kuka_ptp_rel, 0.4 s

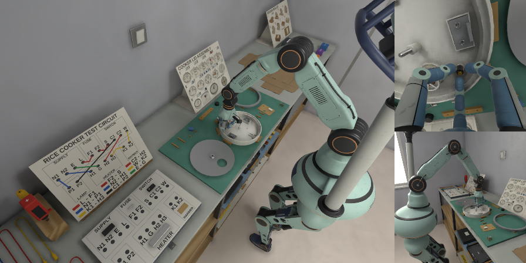R joints -2 39 101 -1 34 -42, 488 15 41, -1 0 -100, 72 70 -1, 21, tips 0 -18 145, 17 9 146, -17 9 145. Torso joints 283. Base. Camera 98 824 967, 39 -55 -74, -79 -62 4

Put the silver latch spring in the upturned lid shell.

PTP_REL {A1 0.13, A2 -1.72, A3 0.35, A4 0.06, A5 1.36, A6 -0.18}
GRIP(21.2)
SET_index({index_x 0.6, index_y 1.1, index_z 0.8})
SET_middle({middle_x 0.9, middle_y -0.2, middle_z 1.1})
